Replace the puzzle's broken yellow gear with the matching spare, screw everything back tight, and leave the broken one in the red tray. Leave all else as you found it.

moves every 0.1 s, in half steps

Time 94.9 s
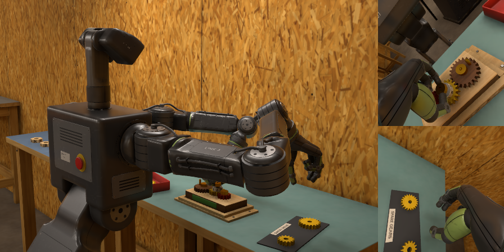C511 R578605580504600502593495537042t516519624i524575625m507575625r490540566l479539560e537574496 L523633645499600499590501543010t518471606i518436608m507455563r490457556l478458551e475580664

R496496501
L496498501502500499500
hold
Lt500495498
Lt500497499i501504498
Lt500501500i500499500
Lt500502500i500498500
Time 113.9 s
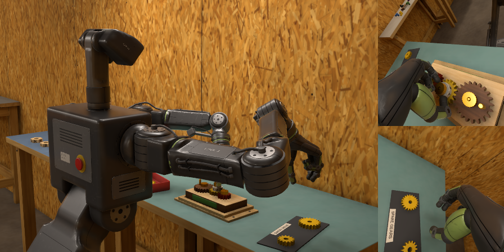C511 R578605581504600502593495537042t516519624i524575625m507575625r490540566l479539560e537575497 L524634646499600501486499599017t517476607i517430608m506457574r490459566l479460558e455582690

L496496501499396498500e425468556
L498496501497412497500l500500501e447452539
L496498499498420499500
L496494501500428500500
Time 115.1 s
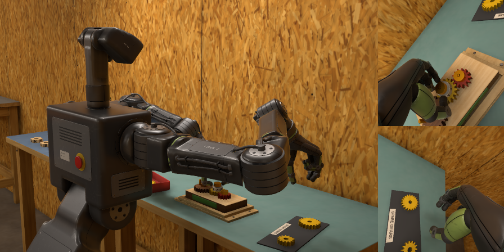C511 R578605581504600502593495537042t516519624i524575625m507575625r490540566l479539560e537574496 L523633646499600499409499460017t517476607i517430608m506457574r490459566l478460559e447575696

L498498499502384501500e584504437
L498498499502384501500e583500427
Re500502500 L496498499502384501500e576488421
L495500497501384502500e568484419
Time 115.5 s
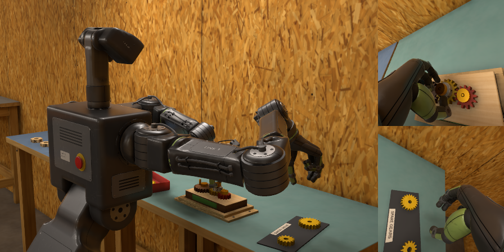C511 R578605580504600502593495537042t516519624i524575625m507575625r490540566l479539560e537574496 L523633646501600499473499404017t517476607i517430608m506457574r490459566l478460559e464575682

L496498499501384502500
Re500502500 L498498499501386504500e547500427
Re500504500 L497500497501388504500e539476430
L499496498500396500500e530474441
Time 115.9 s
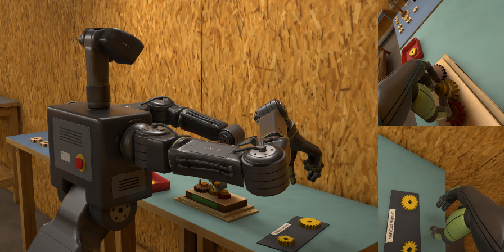C511 R578605581504600502593495537042t516519624i524575625m507575625r490540566l479539560e537574497 L523633646499600500547500412017t517476607i517430608m506457574r490459566l478460559e474573666

L498496499500432500500e516486464
L496496501500466500500
L496498501500480500500e506496486
L497500497500482500500e507488481
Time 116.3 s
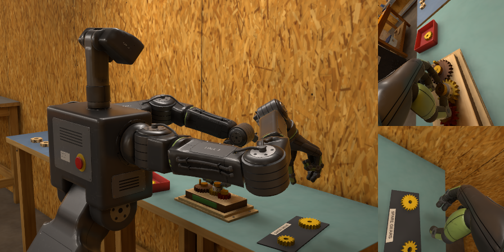C511 R578605581504600502593495537042t516519624i524575625m507575625r490540566l479539560e537574497 L523633645499600500577500436017t517476607i517430608m506457574r490459566l478460559e476570661

L497498497500482500500e511446461
L498496501500486500500e505438461
L499494502499492498500
hold
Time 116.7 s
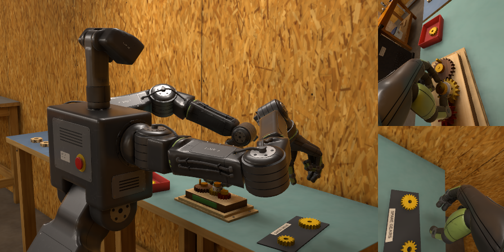C511 R578605580504600502593495537042t516519624i524575625m507575625r490540566l479539560e537574496 L523633645500600500582500443017t517476607i517430608m506457574r490459566l478460559e477562656

L497498503
Lt500498500i500503500
Lt500495500i500506500
L498500501
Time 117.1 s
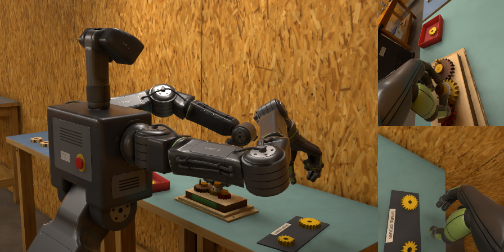C511 R578605581504600502593495537042t516519624i524575625m507575625r490540566l479539560e537574497 L523633645500600500582500443012t517473607i517434608m506457574r490459566l478460559e477562656

Li501506500
Li500501499
Lt500501499i500503498
L498500501500502500500t501498498i501506497m500500498r500500497l501500498
L496500501500518500500t501494497i502508496m500500497e499514511
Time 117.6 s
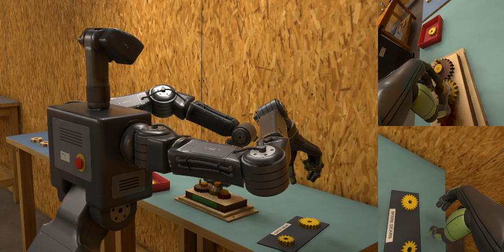C511 R578605580504600502593495537042t516519624i524575625m507575625r490540566l479539560e537574497 L523634646499600500582500442010t517472606i518436608m506457573r490459565l479460559e477562656

L496498501500542500500i501507497m500500497r500500497l501500497e493516525
L496498501500570500500t500493498i501509497m500500497r500500497e485526542
L495498504499598498500m500500497r500500497l500500498e477536561
L495498504499610498500m500500497r500500497l500500498e467542570
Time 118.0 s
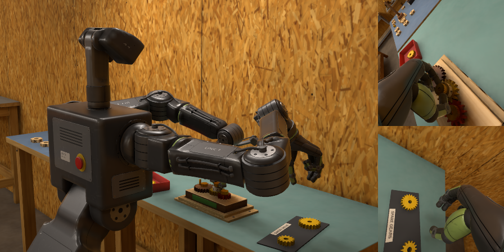C511 R578605580504600502593495537042t516519624i524575625m507575625r490540566l479539560e537574497 L523633646500600499533499406009t518471607i518437608m506457569r490460561l479460555e474567666

L497500503499614498500m500500497r500500497l500500498e461536570
L497498503501614498500
L497498503501614498500m500500497r500499497l500499498
L497500503500616500500
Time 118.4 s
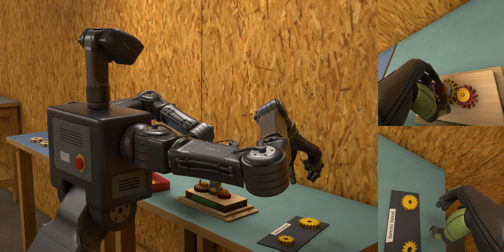C511 R578605580504600502593495537042t516519624i524575625m507575625r490540566l479539560e537574497 L523633646500600500449500414009t518471607i518437608m506457565r490459558l479460553e464570682

L497500503500614500500e430482567
L496500501499616498500m500499498r499499499l500499499
L496498501498614499500
L496498501499602498500e441494539
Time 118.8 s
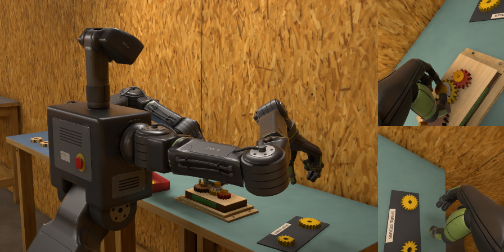C511 R578605581504600502593495537042t516519624i524575625m507575625r490540566l479539560e537574496 L524633646499600500402499483010t518471607i518437608m506456563r490458557l478459552e447568696

L498498501499586498500m500499500r500499499
L498498501498576501500
L498498501498570499500
L499498502497566497500
